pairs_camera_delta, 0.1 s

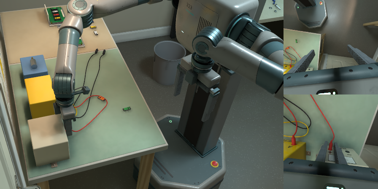R -303 145 1446, -8 71 70, 35 68 -64, 25. L 165 33 1178, -9 71 70, 61 59 -52, 128. Base. Camera 1990, 9 -71 -70

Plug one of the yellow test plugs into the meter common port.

R: position x=+10 y=-32 z=-3 | L: position x=+0 y=+0 z=+0 rotation rx=-0.1 ry=+0.0 rz=+0.0
